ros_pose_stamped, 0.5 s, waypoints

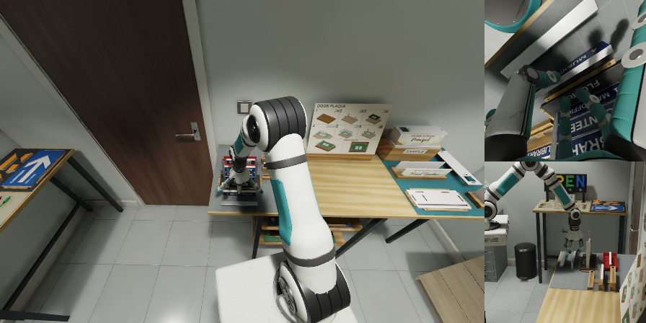R 565 56 73, 0 0 -100, 97 -24 0, 33, tips 0 -25 146, 113 -36 129, 15 20 147, -15 20 147, -112 -36 130. Camera 20 169 871, 66 -15 -73, -23 -97 0
pose: {position: {x: 0.5646, y: 0.0556, z: 0.0735}, orientation: {x: -0.789, y: -0.614, z: 0.000, w: 0.001}}
gripper: {position: 0.0334}
thumb: {thumb_x: 0.0000, thumb_y: -0.0248, thumb_z: 0.1463}
index: {index_x: 0.1127, index_y: -0.0365, index_z: 0.1293}
middle: {middle_x: 0.0146, middle_y: 0.0199, middle_z: 0.1467}
ring: {ring_x: -0.0146, ring_y: 0.0198, ring_z: 0.1470}
little: {little_x: -0.1115, little_y: -0.0363, little_z: 0.1299}

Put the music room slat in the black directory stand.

pose: {position: {x: 0.5624, y: 0.0565, z: 0.0496}, orientation: {x: -0.789, y: -0.615, z: 0.000, w: 0.001}}
gripper: {position: 0.0227}
thumb: {thumb_x: 0.0000, thumb_y: -0.0197, thumb_z: 0.1465}
index: {index_x: 0.1128, index_y: -0.0366, index_z: 0.1296}
middle: {middle_x: 0.0116, middle_y: 0.0159, middle_z: 0.1467}
ring: {ring_x: -0.0106, ring_y: 0.0148, ring_z: 0.1470}
little: {little_x: -0.1124, little_y: -0.0366, little_z: 0.1286}
